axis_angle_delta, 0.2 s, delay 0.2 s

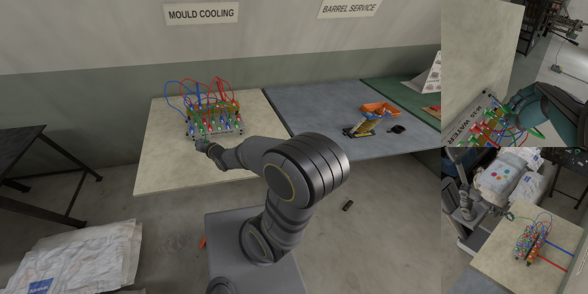R 469 150 151, 87 -21 -45, 22 97 -4, 8, tips 13 29 104, 21 50 105, 5 49 105. Base. Head -9 52. Camera 12 146 677, 62 -9 -78, -15 -99 0

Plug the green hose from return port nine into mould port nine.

position: 6.9 -8.0 1.8; rotation: -0.26 -0.96 -0.12 16.1; gripper: 0.0; thumb: 0.3 2.3 -1.0; index: -0.2 -1.1 -0.4; middle: -0.1 -1.2 -0.6
base: 0.0 0.0 0.0
